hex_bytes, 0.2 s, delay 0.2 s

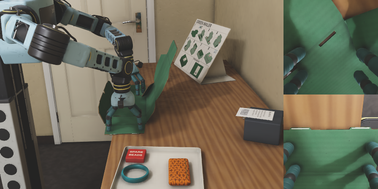R -87 517 1099, 0 100 0, -100 0 2, 99, tips 18 -59 131, 19 57 132, -19 58 131, -19 -55 132. L -61 504 1419, 15 97 -21, 73 -25 -64, 69, tips 19 43 131, 19 -42 131, -19 -43 131, -19 43 131. Base. Camera 534, -2 34 94, 100 5 0

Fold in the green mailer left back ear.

80080080080080080018180080080080080080080080080080080080091471A78583E7C483D5D380180F800800800800800800800800800800800800800
